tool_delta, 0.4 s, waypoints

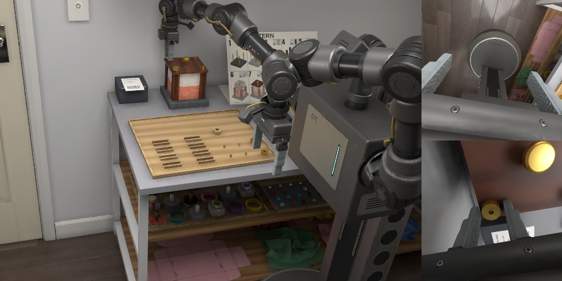R -109 806 1967, 0 100 0, 35 0 -94, 34. L 191 675 1049, 0 100 0, -33 0 94, 110. Base. Camera 982, 4 52 85, 100 -8 0

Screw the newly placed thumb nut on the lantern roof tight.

R501500500500500450500 L500500500 B500500500
